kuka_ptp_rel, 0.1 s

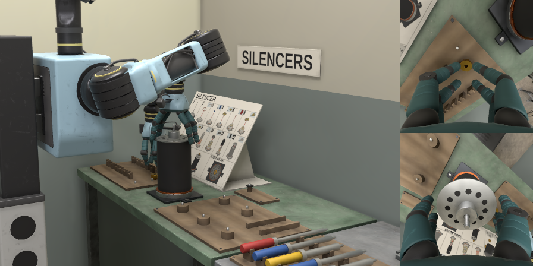R joints 109 -5 -103 82 -69 79 138, 396 110 174, -1 0 -100, -56 83 1, 112, tips 19 -66 131, 19 65 131, -19 65 131, -19 -65 131. L joints 108 67 -124 117 88 -71 91, 414 285 62, 0 0 -100, -73 -68 0, 19, tips 19 18 131, 19 -18 131, -19 -18 131, -19 18 131. Torso joints 660. Base. Camera -391 -1379 502, 50 85 -18, 86 -51 0

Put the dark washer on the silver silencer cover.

R: PTP_REL {A1 0.78, A2 0.16, A3 0.79, A4 -0.20, A5 0.64, A6 0.95, A7 -0.18}
L: GRIP(19.5)
